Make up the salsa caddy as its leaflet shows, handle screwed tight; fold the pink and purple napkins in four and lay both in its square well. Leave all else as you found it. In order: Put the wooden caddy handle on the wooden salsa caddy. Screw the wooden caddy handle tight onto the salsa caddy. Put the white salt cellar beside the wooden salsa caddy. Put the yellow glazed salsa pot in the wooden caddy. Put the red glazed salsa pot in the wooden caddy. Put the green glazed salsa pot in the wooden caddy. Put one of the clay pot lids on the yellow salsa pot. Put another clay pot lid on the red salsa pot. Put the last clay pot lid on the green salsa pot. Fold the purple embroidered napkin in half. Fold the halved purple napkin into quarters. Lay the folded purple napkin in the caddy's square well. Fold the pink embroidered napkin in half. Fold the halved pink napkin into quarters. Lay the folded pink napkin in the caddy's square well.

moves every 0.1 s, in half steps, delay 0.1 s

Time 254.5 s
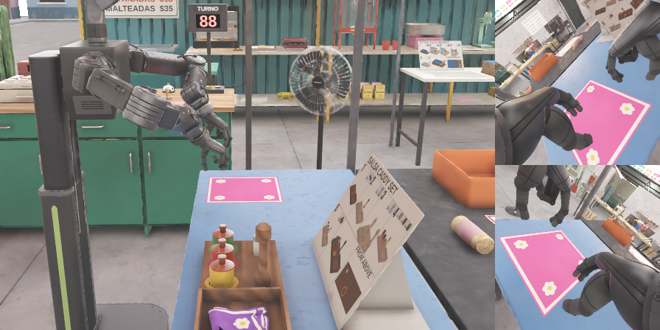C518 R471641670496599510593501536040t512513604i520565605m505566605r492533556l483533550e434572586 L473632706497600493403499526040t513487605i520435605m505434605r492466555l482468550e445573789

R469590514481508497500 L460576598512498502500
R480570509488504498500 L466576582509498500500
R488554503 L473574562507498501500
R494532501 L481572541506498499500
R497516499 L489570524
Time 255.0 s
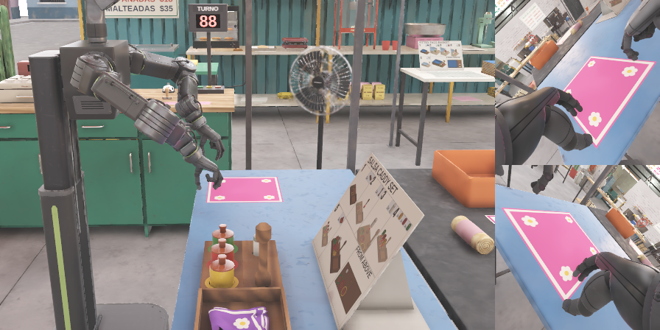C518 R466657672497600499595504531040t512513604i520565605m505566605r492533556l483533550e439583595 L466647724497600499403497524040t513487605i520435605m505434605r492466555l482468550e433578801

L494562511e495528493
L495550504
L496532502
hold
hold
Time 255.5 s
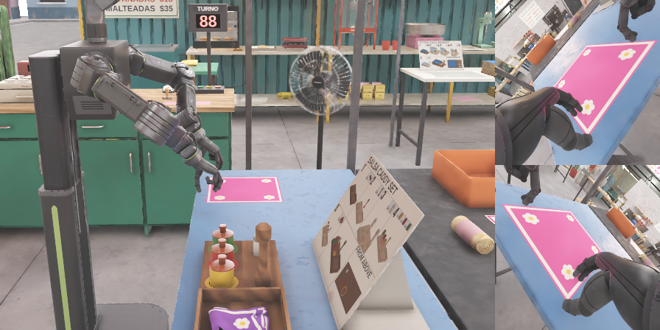C518 R466659672497600499595504531040t512513604i520565605m505566605r492533556l483533550e439584595 L465658726497600501403497524040t513487605i520435605m505434605r492466555l482468550e431584801

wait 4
R499500498 L499500498
hold
hold
hold
R497508499 L497508499
R497520499 L497518499
R497530499 L498530501
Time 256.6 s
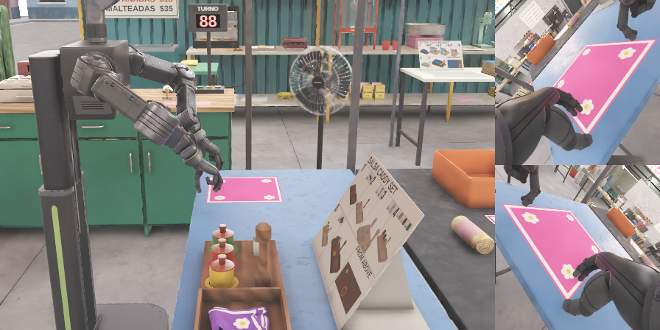C518 R466659672497600499595504531040t512513604i520565605m505566605r492533556l483533550e439585595 L465660726497600501403497524040t513487605i520435605m505434605r492466555l482468550e431585800

R498536501 L498536501
R498534501 L498534501
R498528501 L497528499
R497516499 L498516501500500500500
R497508499
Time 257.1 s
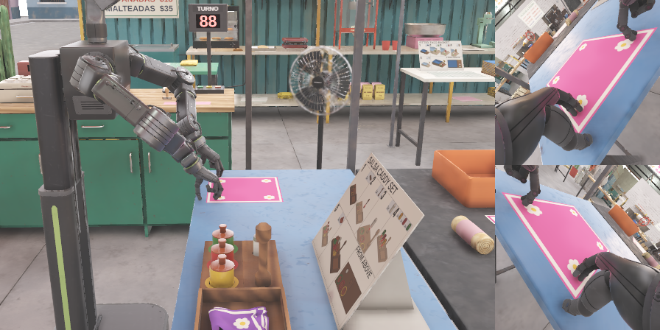C518 R467666672497600499595504531040t512513604i520565605m505566605r492533556l483533550e438588596 L465666726497600501403497524039t513487605i520435605m505434605r492466555l482468550e431588799

R497504499500502500500
L498504501i499499500
Rm500500501
R497504499
Ri501501501e506496504
hold
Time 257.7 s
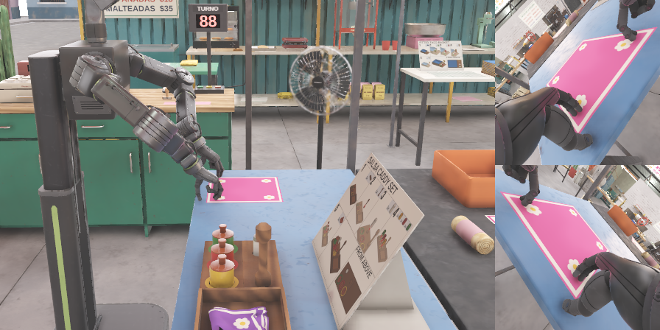C518 R467666672497600499595503530040t512513604i520565605m505565605r492533556l483533550e438589597 L465666726497600501403497524040t513487605i520435605m505434605r492466555l482468550e431589799

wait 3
R497504499 Li500499500
R496502500i500502500 L496504502
R487502499 L487504501
R476502500 L474504500i501499500e498500501
R458502499 L458504499m500500501
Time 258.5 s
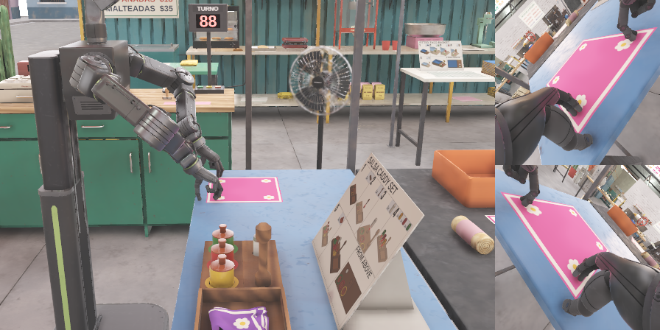C518 R466666672497600499595503530040t512513604i520566605m505566605r492533556l483533550e438588597 L465666726497600501403497524040t513487605i520434605m505434605r492466555l482468550e431589799

R445502498 L443504499
R436502497 L436504499i500501501
R436502497i501500500 L435504500
R443502499i501499500 L443504499
R454502498500500500500 L452504499i500502500
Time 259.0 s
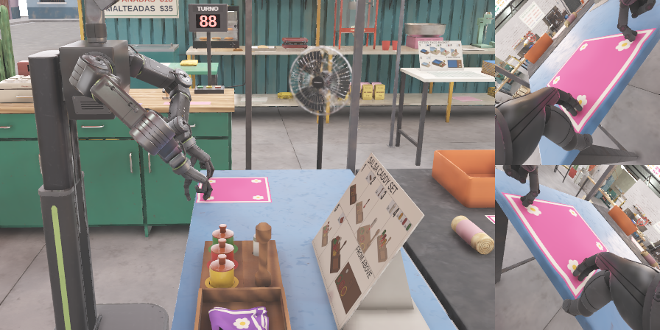C518 R456666671497600499595503530041t512513604i520567605m505566605r492533556l483533550e435591595 L455666726498600501403498524041t513487605i520433606m505434605r492466555l482468550e428591801

R469500498502500495500i500499500e489508496 L468502501500500496500
R481500497504500485500e489510494 L481502502496500486500m500501500
R488502498509500474500 L488504503493500475500e478518505
R490504498513500464500 L490506502490500463500i500501499
R493506499514500457500e453540488 L489508500490500456500i500500499
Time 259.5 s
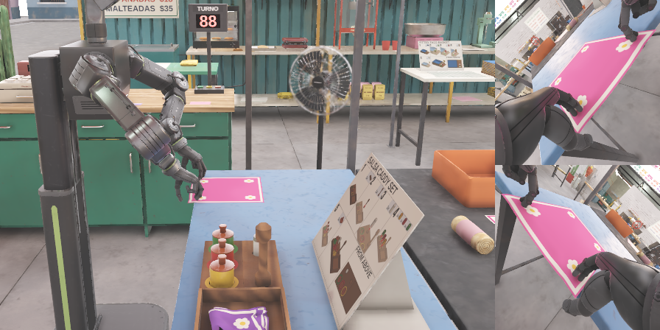C518 R450666671504600501595496530040t512513604i521566605m505566606r492533556l483533550e432594594 L449667726504600499403504524040t513487605i520435606m505434605r492466555l482468550e424594802

R493510499515500454500i499500500e442548488 L491508500488500453500i500499500e453542503
R493512499515500454500e437552490 L494510501488500453500e446548502
R495512498514500452500t500501500i500499500m500499499e436550493 L496512500488500453500t500499500m500501500e439550500
R496512500516500452500i500499500e438548499 L496512502488500453500i500501500e439550496
R497512499516500452500t500503500i500497500m500497500e443546503 L498512501489500450500t500497500i500503500m500503500e441548491
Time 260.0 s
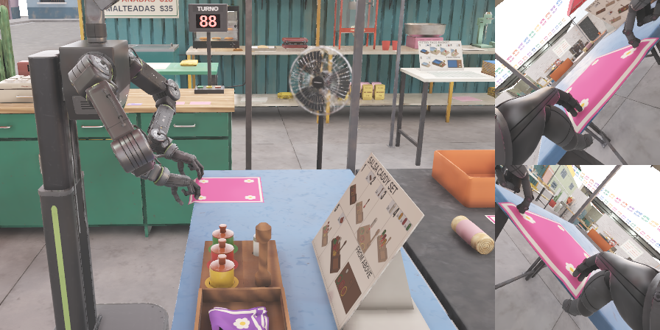C518 R450668671535593511589464528040t512513604i520566605m505566605r492533556l483533550e421603592 L449668726535593491409536522039t513487605i520434605m505435605r492466555l482468550e415602803

R498512501517500453500i500498500m500499500e447546508 L500510500489500450500t500496500e448548486
R500508500516500456500t501508499i500496499m500497499r500500498l500500498e450542511 L501508497489500455500t500491499i499504499m500504499r500500498l500499499e453544483
R503504501510500467500t500504500i500496500m500496500r499500500l499500500e462530508 L501504497492500466500t500496500i500504500m500503500r500500501l500500501e464532487
R503498501t500501500i500498500m500499500 L502500499t500498500m500502500r500500501l500500501
R505496502t500505500i500497500m500497500r500501499l500500499e483508501 L504496498i500501500m500501500e482508499
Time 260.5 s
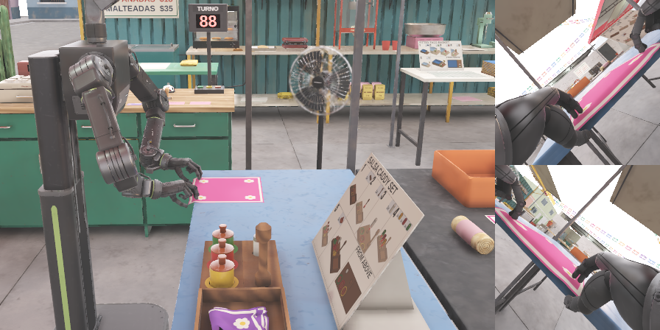C518 R451669672562576519573435523029t513519604i520561605m505562605r492533555l482533549e411612593 L451670725563576485426564518028t513480604i520439605m505440605r492466554l482467549e404611801

R505494502t500503500i500496500m500497500r500501500l501500500e486504497 L504494498t500496500i500505500m500505500e486504502
R505494502i500495500m500496500e485504496 L504494498i500505500e484504503
R503494503t500503500i500496500m500496500r500500501e485502496 L504494498t500496500i500505500m500505500e486502504
R503492503i500495500m500496500e488502497 L504494500t500496500i500505500m500505500
R503492503t500505500i500495500m500496500e488502497 L504492498i500505500m500505500
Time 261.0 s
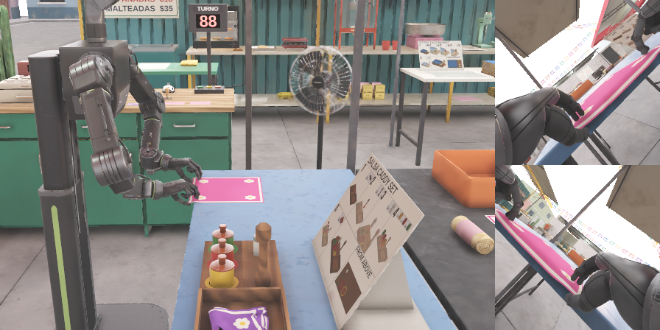C518 R453669672564574520571433523021t513522604i520555605m505557605r491534555l482533550e407613593 L452669725565574484428567518019t513476604i520445605m505445605r492466556l482467550e401613801

R503492501t500503500i500495500m500496500 L506492498t500496500i500505500m500505500
R504490500t500503500i500495500m500496500 L506490498t500496500i500505500m500505500
R504490500t499503500i500495500m500496500 L506490498t500496500i500505500m500505500
R505490502t499503500i500495500m500496500 L504490498t500496500i500506500m500505500
Rt500503500i500495500m500496500 Lt500496500i500506500m500505500
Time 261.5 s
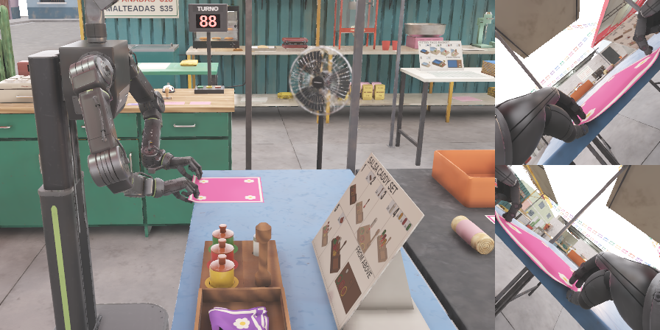C518 R454667672564574520571433522009t513527604i520548605m505551605r492534556l482533550e406613592 L453667725565574484428567518006t513471604i520452606m505453605r492466556l482467550e401612801

R501494502t500504500i500494499m500496500 L500494500t500496500i500506499m500505500
R500488500i500494499m500496500 L501486502t500495500i500506498m500506500
R504476500501500502500t500504500i500495499m500496500 L505476502t500495500
R513458499501500506500t500504500m500496500 L513460501501500506500t500493499m500504499
R522446499499500513500t500505500m500495500 L522446499499500513500i499501500
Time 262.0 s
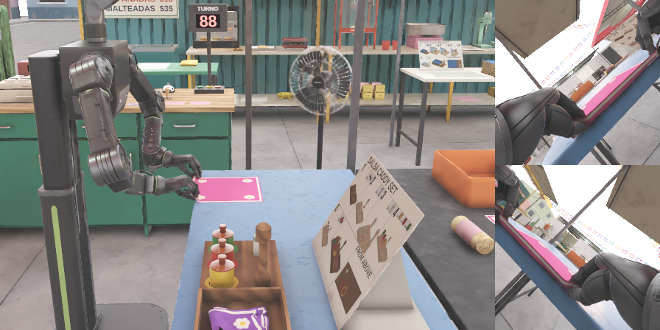C518 R455665673564575520571433522000t513531605i521541605m505545605r492534556l482533550e406612592 L454665725565574484428567518000t513468606i521459605m506459607r492466556l482467550e401611802

R530442500499500522500t500507500m500495500 L530440500499500522500t500490497i498502500m499506497r500500499l500500499
R538444501499498529500t500504499m500497499 L538442501499502529500t501486495i497505498m499508496r500500497l500500498
R540448502499498533500t501510497i498495498m500495497r500500499 L542446501500502535500t501483494i497507498m498509495l501500498
R540452502500498535500t501515495i497493497m499493496r500500497l500500498 L541450500499502538500r500500497l501500498
R536458502499500533500t502518494i496492497m499492496 L535458500499500533500l501500498e541458513
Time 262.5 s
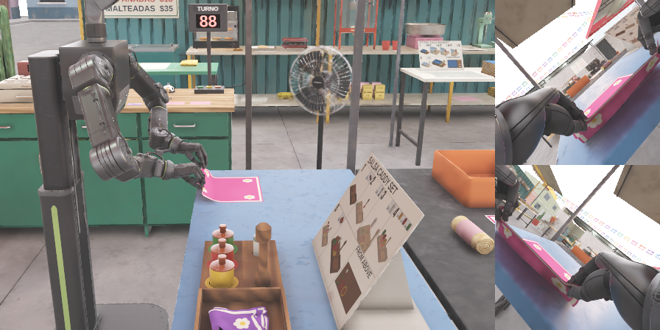C518 R461654673551584520581445523000t512531606i521541605m506542606r492534555l482533550e410606587 L460654725552584484418555518000t513467606i520459605m505459607r492466553l482467549e405604806

R527466501501500528500l501500498 L526466500499500527500r500500498l500500498
R516478502t502517494r500500498l501501498 L515478500499500518500r500500498l500500498
R506488499500500509500r500500498 Lr500500498l500500498
Rr500500498l500500498 Lr500500498
Rr500500498l500500498 Lr500500498l500499498
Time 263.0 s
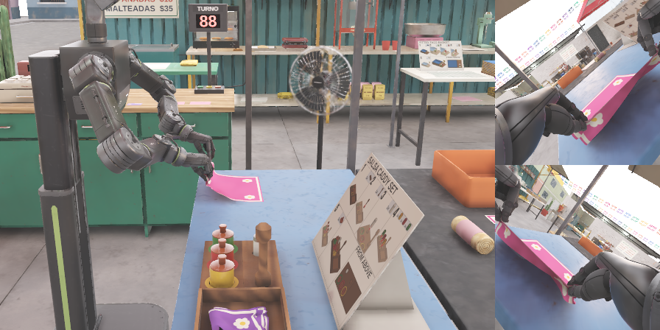C518 R466648673536591520589460523000t512533605i520540605m506542606r492534552l483533546e416600586 L465648725536592483410539518000t512466605i520459605m502462606r492467550l482467545e411598808

Rr500500498
Rr500500498l500501498 Lr499499499
Rr500501498 Ll500499499
L498498501r500499499
Rr500501499l500501499 Lr500499499
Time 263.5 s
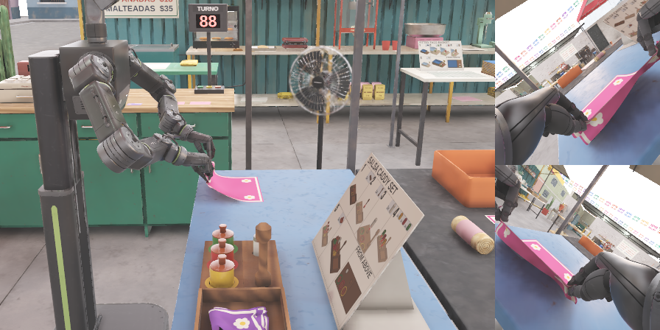C518 R466648673535592519589461523000t512533605i520540605m506542606r492534549l482534544e416600586 L465648725536592483410539518000t512466605i520459605m502462606r492466548l482466543e411598808

Lr500499499
Rr500501499
Lr500499499
hold
hold
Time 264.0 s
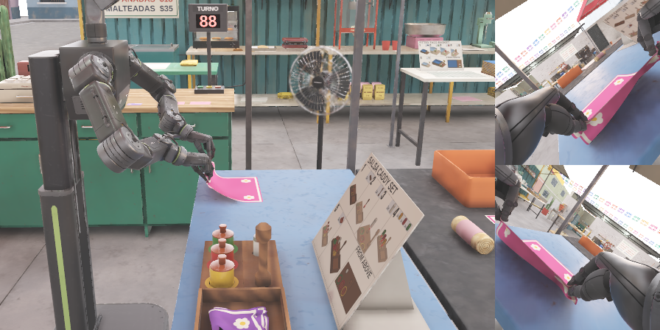C518 R466648673535592519589461523000t513533605i520540605m506542606r492535547l482535543e416600586 L465648725536592483410539518000t512466605i520459605m502462606r492465547l482465543e411598808

hold
hold
hold
hold
hold
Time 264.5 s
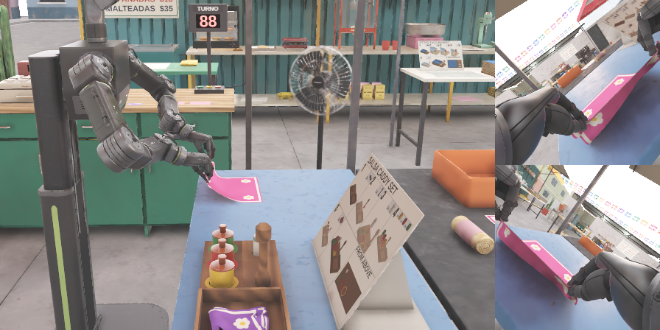C518 R466648673535592519589461523000t513533605i520540605m506542606r492536547l482535543e416600586 L465648725536592483410539518000t512466605i520459605m502462605r492464547l482465543e411598808

hold
hold
hold
hold
hold
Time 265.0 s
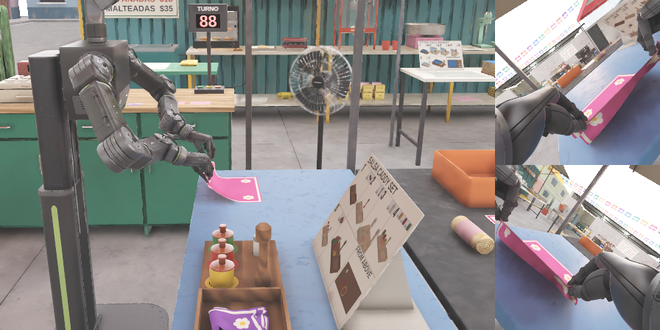C518 R466648673535592519589461523000t513533605i520540605m506542606r492536547l482535543e416600586 L465648725536592483410539518000t512466605i520459605m502462605r492464547l482465543e411598808

hold
hold
hold
hold
hold
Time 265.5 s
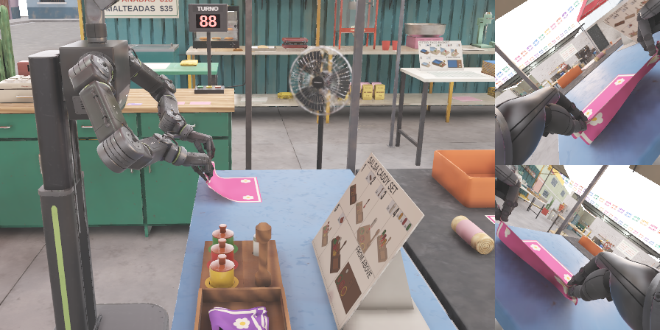C518 R466648673535592519589461523000t512533605i520540605m506542606r492536547l482535543e416600586 L465648725536592483410539518000t512466605i520459605m502462605r492464547l482465543e411598808

hold
hold
hold
hold
hold
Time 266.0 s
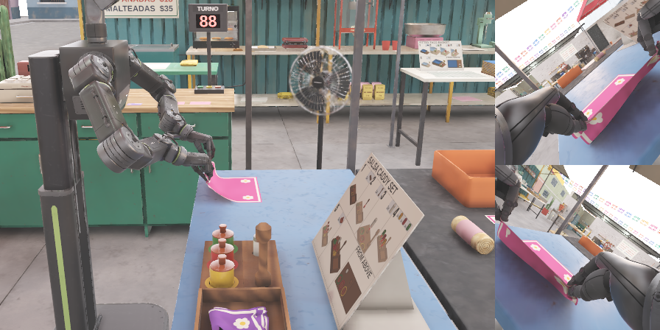C518 R466648673535592519589461523000t512533605i520540605m506542606r492536547l482535543e416600586 L465648725536592483410539518000t512466605i520459605m502462605r492464547l482465543e411598808

hold
hold
hold
hold
hold
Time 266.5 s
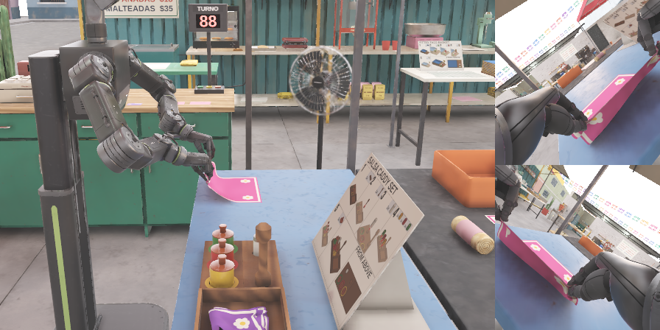C518 R466648673535592519589461523000t513533605i520540605m506542606r492536547l482535543e416600586 L465648725536592483410539518000t512466605i520459605m502462605r492464547l482465543e411598808

hold
hold
hold
hold
hold
